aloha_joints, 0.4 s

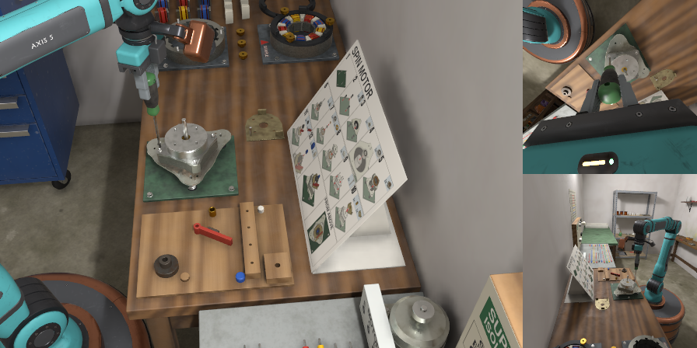R joints -17 -17 106 0 91 63, 456 123 1051, 0 0 -100, 72 70 0, 31. Camera 233 -841 1801, 30 62 -73, 89 -46 -1
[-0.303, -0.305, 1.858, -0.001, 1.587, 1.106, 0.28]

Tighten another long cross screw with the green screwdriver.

[-0.307, -0.302, 1.856, -0.002, 1.585, 0.112, 0.20]
